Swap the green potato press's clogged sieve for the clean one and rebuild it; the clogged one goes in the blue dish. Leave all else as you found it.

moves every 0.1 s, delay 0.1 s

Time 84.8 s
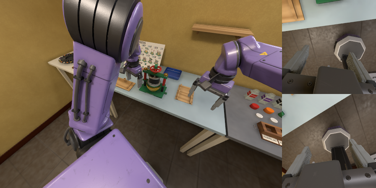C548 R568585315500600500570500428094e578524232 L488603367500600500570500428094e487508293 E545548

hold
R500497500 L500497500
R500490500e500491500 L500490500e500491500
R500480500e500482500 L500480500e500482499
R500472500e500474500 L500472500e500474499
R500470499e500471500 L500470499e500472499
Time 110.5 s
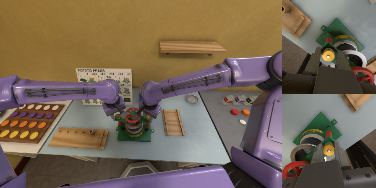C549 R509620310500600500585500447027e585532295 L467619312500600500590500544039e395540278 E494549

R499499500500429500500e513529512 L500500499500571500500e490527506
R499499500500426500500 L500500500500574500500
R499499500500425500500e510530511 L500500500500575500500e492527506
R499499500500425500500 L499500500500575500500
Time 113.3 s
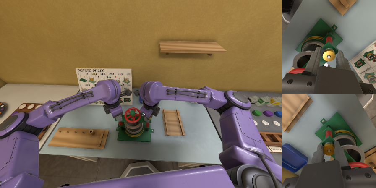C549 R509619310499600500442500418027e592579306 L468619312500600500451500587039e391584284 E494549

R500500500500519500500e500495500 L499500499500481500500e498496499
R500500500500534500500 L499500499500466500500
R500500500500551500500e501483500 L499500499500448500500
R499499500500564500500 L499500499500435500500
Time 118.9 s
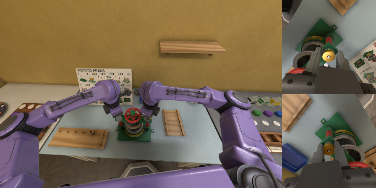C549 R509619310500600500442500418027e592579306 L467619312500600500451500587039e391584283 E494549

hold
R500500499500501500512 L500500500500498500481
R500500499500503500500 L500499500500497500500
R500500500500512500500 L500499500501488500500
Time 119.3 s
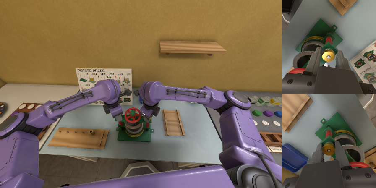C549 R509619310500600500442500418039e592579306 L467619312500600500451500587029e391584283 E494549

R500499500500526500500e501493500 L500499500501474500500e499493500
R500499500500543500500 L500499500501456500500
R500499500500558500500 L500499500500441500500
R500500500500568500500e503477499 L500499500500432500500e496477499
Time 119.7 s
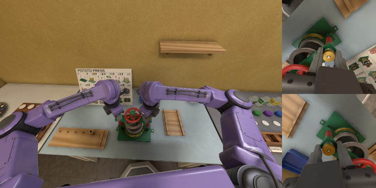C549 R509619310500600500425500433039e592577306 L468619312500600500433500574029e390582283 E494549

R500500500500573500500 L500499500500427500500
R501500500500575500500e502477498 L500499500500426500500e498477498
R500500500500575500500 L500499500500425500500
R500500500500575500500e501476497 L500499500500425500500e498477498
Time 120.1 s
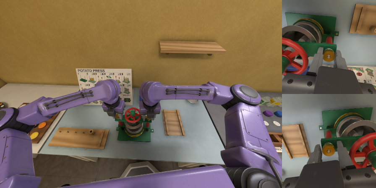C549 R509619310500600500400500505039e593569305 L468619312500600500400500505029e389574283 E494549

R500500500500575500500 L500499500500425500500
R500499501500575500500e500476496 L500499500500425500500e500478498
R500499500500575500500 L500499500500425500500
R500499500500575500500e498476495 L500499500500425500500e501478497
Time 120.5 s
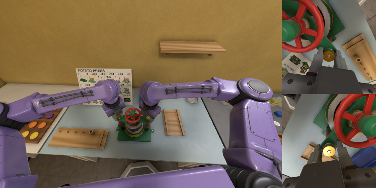C549 R509619310500600500437500577039e593561304 L468619312500600500429500430029e389566282 E494549

R500500500500575500500 L500499500500425500500
R500500500500575500500e497476494 L500499500500425500500e502478497
R500500500500575500500 L500500500500424500500
R500499500500575500500e496476493 L500500500500424500500e503478496
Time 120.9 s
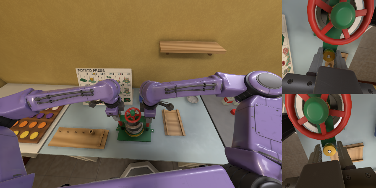C549 R509619310500600500515500599039e592552302 L468619312500600500505500400029e390559281 E494549

R501500500500575500500 L500500500500425500500
R501500500500575500500e494475491 L500500500500425500500e505477495
R500500500500575500500 L500500500500425500500
R500499500500575500500e491473490 L500500500500425500500e506476494
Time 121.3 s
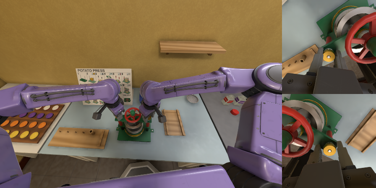C549 R509619310500600500584500555039e590544300 L467619312500600500578500437029e391551280 E494549

R500499500500575500500 L500500500500425500500
R500499500500572500500e490474488 L500500500500428500500e508478494
R500500500500566500500 L500500500500433500500
R500500501501550500481e492482491 L500500500500449500510
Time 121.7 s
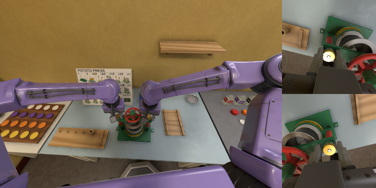C549 R509619310500600500597500475039e587535296 L467619312500600500599500515029e394543278 E494549

L500499500500471500500
R500499501501502501500 L500499500501498500500e498501500
R500499501500478500500 L500499500500522500500e494510502
R500499500500457500500 L500500500500543500500
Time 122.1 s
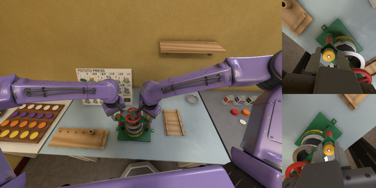C549 R509619310500600500578500437027e584530294 L467619312500600500584500555039e396538277 E494549

R500499501500442500490e512523511 L500500500500559500500e491522505
R500499501500431500500 L500500500500569500500
R500499501500426500500e512530512 L500500500500573500500e490527507
R499499501500425500500 L499500500500574500500
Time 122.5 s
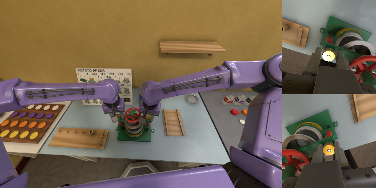C549 R509619310500600500599500487027e587537297 L467619312500600500600500502039e393545279 E494549

R499499501500425500500e510530511 L499501500500575500500e493527506
R499499501500424500500 L499500500500575500500
R499500501500424500500e507529509 L500501500500575500500e495525505
R498500500500424500500 L500500500500575500500
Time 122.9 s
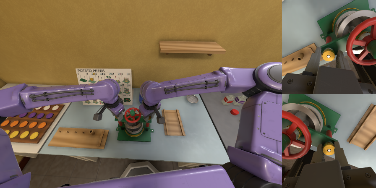C549 R509619310500600500569500572027e591548301 L467619312500600500561500421039e390555280 E494549

R498500500500424500500e505528508 L499500500500575500500e497526504
R498500500500424500500 L499500500500575500500
R498500500500424500500e503528507 L499501500500575500500e499526503
R498500500500424500500 L499501500501575500500
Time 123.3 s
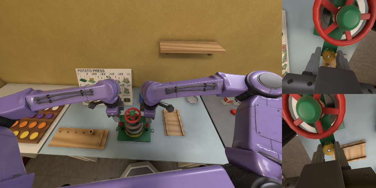C549 R509619310500600500503500600027e592554303 L467619312500600500492500400039e389561281 E494549

R498500499500424500500e501528505 L499500500501575500500e499525503
R498500499500424500500 L499500500501575500500
R498500499500424500500e500528504 L500500499500575500500e501526504
R498500499500424500500 L500500499500575500500
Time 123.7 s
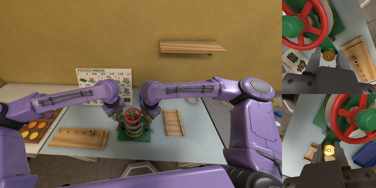C549 R510619310500600500428500569027e593562304 L467619312500600500421500439039e388568282 E494549

R498500499500424499500e497527504 L500500499500575500500e503524502
R499500498500424499500 L499500500500575500500e504525502
R499500498500424500500 L499500499500575501500
R499500498500428500500e497527501 L499500499500572500500
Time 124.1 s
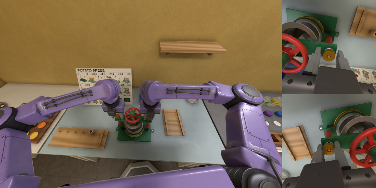C549 R509619310500600500400500493027e593570305 L467619312500600500402500518039e389576283 E494549

R499500498500433500500 L500500499500566500500e505523501
R500500499500448500500 L500500499500552500500
R500500499500467500500 L500500499500532500500
hold
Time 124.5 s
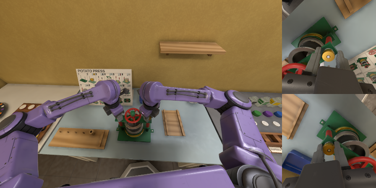C549 R509619310500600500432500427027e592579305 L467620312500600500441500581039e391584283 E494549

hold
L501500500
hold
R500500499500500500512 L501500500500499500481
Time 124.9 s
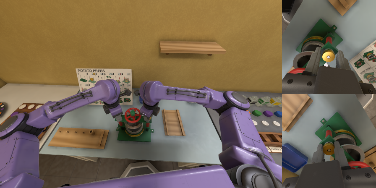C549 R509619310500600500443500418027e592580306 L467619312500600500452500588039e391584283 E494549

R500500499500502500500 L500500500500497500500
R500500499500506500500 L500499500501493500500
R500500500500519500500 L500499500501481500500
R500500500500534500500 L500499500501466500500
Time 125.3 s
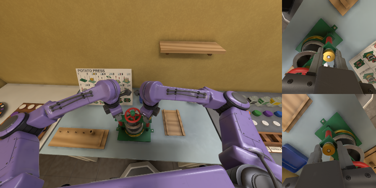C549 R509619310500600500441500419039e592580306 L467619312500600500449500586029e391584284 E494549

R500499500500552500500e503481500 L500499500500448500500e497482500
R501499500500564500500 L500499500500436500500
R501500500500571500500e502477499 L500499500500429500500e497477500
R501500500500574500500 L500499500500426500500
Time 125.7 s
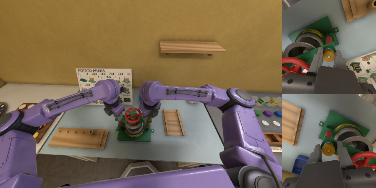C549 R509619310500600500411500455039e593574306 L468619312500600500415500553029e390579283 E494549

R500500500500575500500e501476498 L500499500500425500500e498476499
R500499500500575500500 L500499500500425500500
R500499500500575500500e500476497 L500499500500425500500e499476498
R500500500500575500500 L500499500500425500500e500477498
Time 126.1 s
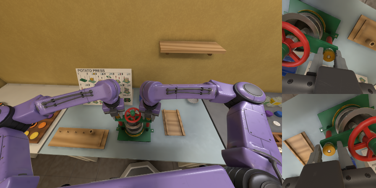C549 R509619310500600500407500536039e593566305 L467619312500600500403500474029e389571283 E494549

R500500500500575500500 L500499500500425500500
R500500500500575500500e498475495 L500499500500425500500e501477498
R500499500500575500500 L500499500500425500500
R500500500500575500500e497476494 L500499500500425500500e501478497
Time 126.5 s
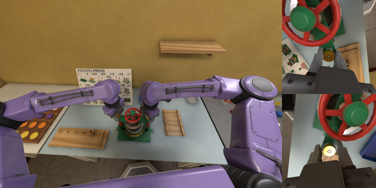C549 R509619310500600500464500593039e593558304 L468619312500600500454500411029e389564282 E494549

R500499500500575500500 L500499500500425500500
R500500500500575500500e496476493 L500500500500425500500e503478496
R500499500500575501500 L500500500501425500500
R500500500500575501500e495476492 L500500500501425500500e504477495
